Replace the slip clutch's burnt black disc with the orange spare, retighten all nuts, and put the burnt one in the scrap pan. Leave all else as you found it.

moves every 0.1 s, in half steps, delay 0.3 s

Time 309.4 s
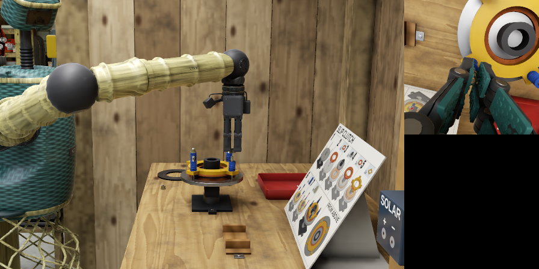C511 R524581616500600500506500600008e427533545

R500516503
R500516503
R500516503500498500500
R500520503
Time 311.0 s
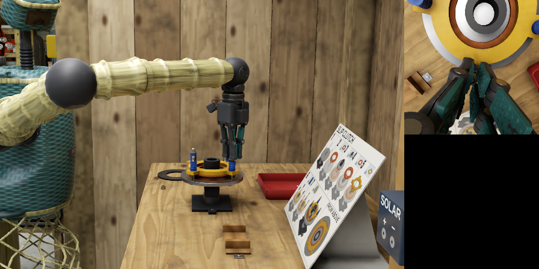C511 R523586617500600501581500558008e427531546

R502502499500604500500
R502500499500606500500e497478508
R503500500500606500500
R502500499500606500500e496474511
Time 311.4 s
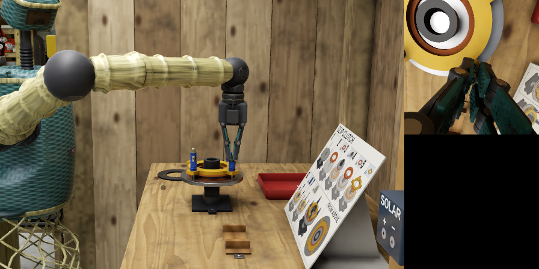C511 R523586617500600500599500485008e426526547

R502500499500606500500
R502500499498606501500e496474514
R500500500498604501500
R501500502500604500500e496474514
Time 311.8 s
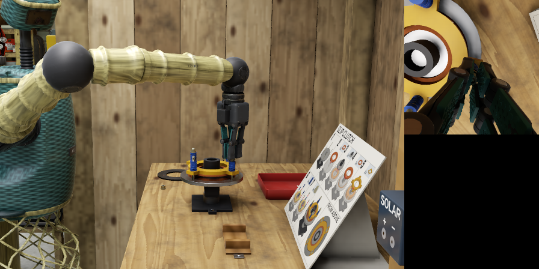C511 R524586617500600500559500420008e425521549

R500500500500606500500
R500500500500608500500e496470517
R500500500500608500500
R500500500500608500500e496468520
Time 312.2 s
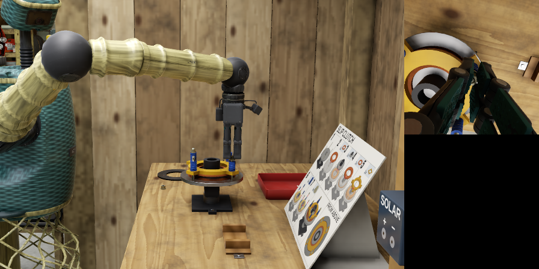C511 R524586617500600500486500401008e424515551

R501500502498608501500
R501500502500610500500e496464525
R501500502500608500500e496466525
R500500500500608500500e495464528
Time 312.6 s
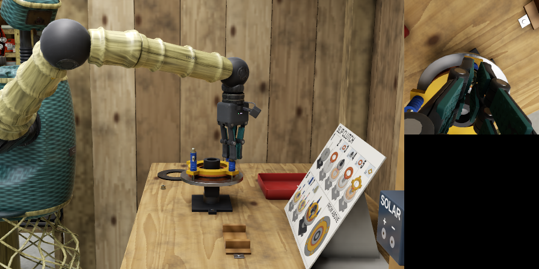C511 R524586617500600500419500442008e422508555

R500500500498604501500e495462531
R500500500498574501500
R501500502500542500517
R501500502500518500500
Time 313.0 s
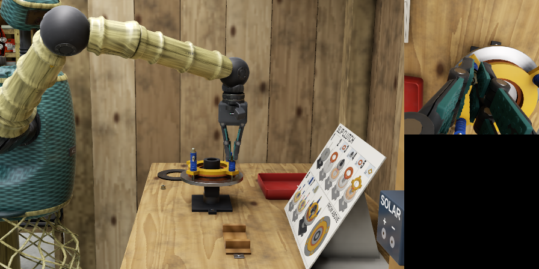C511 R524586617500600501402500520008e421500561

hold
hold
R500498500499492498500
R500498500499454498500e503520482
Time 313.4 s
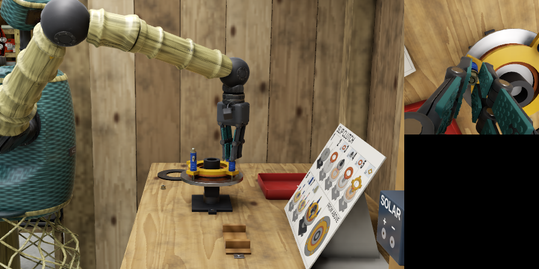C511 R524586617500600501416499555022e421496565

R498500501500414500500
R499502498501392502500e508544466
R500500500500388500500e508544469
R501500502500392500500e507540472
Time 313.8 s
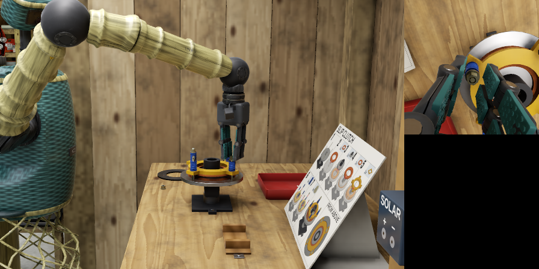C511 R524586617500600500410500543025e421497563

R500500503500392500500e509538476
R500500500500394500500
R500500500500394500500e507534481
R498498501500394500500
